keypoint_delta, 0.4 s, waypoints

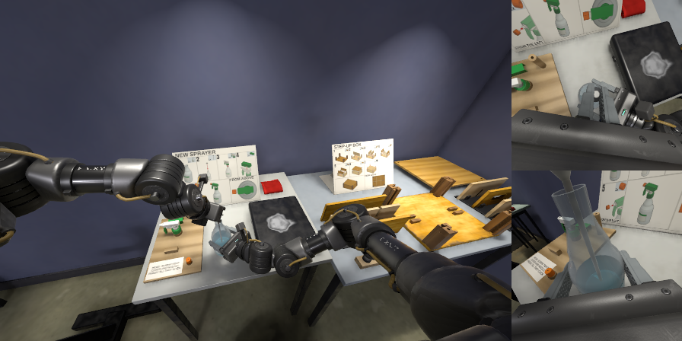R -141 606 397, -76 32 57, 60 0 80, 74. L -136 468 392, 18 83 52, 95 0 -33, 10. Base. Camera 1506, 0 58 81, 100 0 0

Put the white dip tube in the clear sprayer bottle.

R500500500502501504497501496 L500522500490499504509499497 B500500500
